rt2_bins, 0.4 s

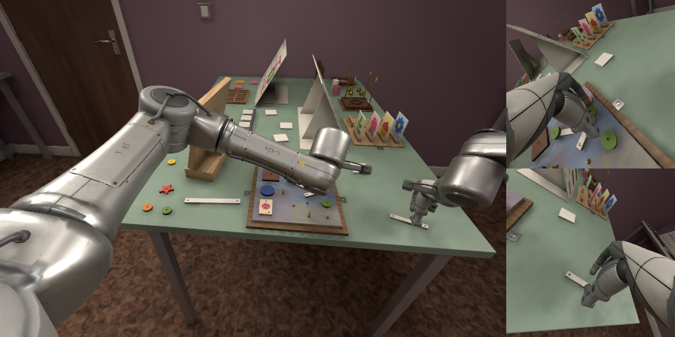R 705 -194 32, 0 0 -100, 100 -7 0, 11, tips 17 31 122, 18 71 123, 7 47 80, -10 43 71. L 720 39 40, 1 0 -100, -100 -4 -1, 12, tips 17 -31 122, 18 -71 123, 7 -48 72, -11 -45 65. Base. Head 23 37. Camera 137 33 526, 73 31 -61, 39 -92 0

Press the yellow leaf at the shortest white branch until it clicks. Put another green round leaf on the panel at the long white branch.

0 128 128 128 128 128 128 228 128 128 128 128 128 128 128 128 128 128 128 128 128 128 122 128 128 128 232 128 130 129 128 126 129 128 128 129 128 128 128 128 128 128 128 128
